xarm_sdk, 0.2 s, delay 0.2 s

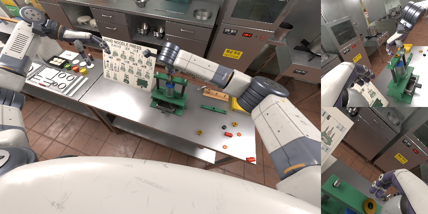R 619 31 1031, 1 -1 -100, 98 -20 1, 45, tips 15 17 124, 24 77 126, 7 76 125, -10 40 63, -21 39 58. L 567 375 1143, -15 -42 -90, -59 76 -26, 90, tips 15 6 124, 20 -99 125, 4 -99 125, -12 -99 121, -28 -99 105. Base. Head 9 58. Camera 118 11 1504, 52 8 -85, 16 -99 0
right.set_servo_cartesian([619.5, 31.3, 1030.7, 179.5, 0.7, 78.4])
right.set_gripper_position(395)
right.move_thumb(15.0, 16.9, 124.4)
right.move_index(24.0, 76.7, 125.8)
right.move_middle(6.6, 76.4, 125.4)
right.move_ring(-10.3, 40.4, 63.3)
right.move_little(-21.3, 38.7, 57.9)
left.set_servo_cartesian([566.6, 375.3, 1143.3, -163.7, -21.1, -148.0])
left.set_gripper_position(798)
left.move_thumb(14.9, 5.8, 124.4)
left.move_index(20.4, -99.2, 125.2)
left.move_middle(4.2, -99.4, 125.2)
left.move_ring(-12.1, -99.4, 121.4)
left.move_little(-28.2, -99.1, 105.1)
base.move(0.0, 0.0, 0.0)
head.move(9.0, 58.0)

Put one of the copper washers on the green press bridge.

right.set_servo_cartesian([620.2, 31.3, 1066.2, 179.5, 0.6, 78.4])
right.set_gripper_position(397)
right.move_thumb(14.8, 17.1, 124.4)
right.move_index(24.0, 76.5, 125.8)
right.move_middle(6.5, 77.0, 125.3)
right.move_ring(-10.3, 40.5, 66.1)
right.move_little(-21.3, 38.7, 59.9)
left.set_servo_cartesian([566.5, 375.3, 1143.3, -163.7, -21.1, -148.0])
left.set_gripper_position(799)
left.move_thumb(15.0, 6.1, 124.4)
left.move_index(20.5, -100.0, 125.2)
left.move_middle(4.3, -98.8, 125.1)
left.move_little(-27.9, -98.6, 105.1)
head.move(8.9, 58.0)
